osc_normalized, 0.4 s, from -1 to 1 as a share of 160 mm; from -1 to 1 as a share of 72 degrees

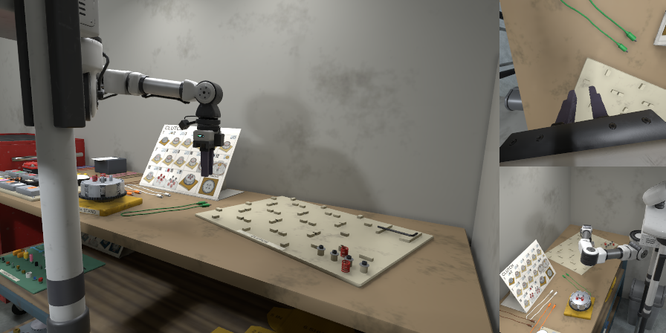R 597 -97 147, 0 1 -100, 97 22 0, 25. Base. Camera -174 -592 299, 90 42 -14, 43 -90 4

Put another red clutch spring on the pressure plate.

[-0.076, -0.579, -0.002, -0.001, 0.001, 0.025, 0.55, 0.000, 0.000, 0.000]
